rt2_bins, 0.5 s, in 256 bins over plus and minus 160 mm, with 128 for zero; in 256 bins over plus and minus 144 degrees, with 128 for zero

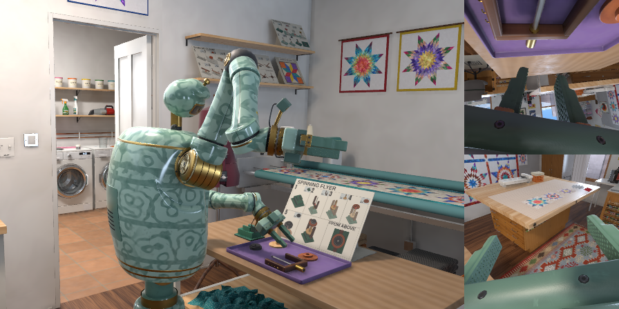R 237 -613 1327, 82 -56 -12, -52 -82 25, 110. L 478 -55 922, 39 -69 -61, 92 25 30, 35. Base. Camera -362 -1344 1411, 42 90 -11, 91 -42 2

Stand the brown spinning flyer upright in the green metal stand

0 128 128 128 128 128 128 0 132 118 111 131 142 127 174 128 128 128
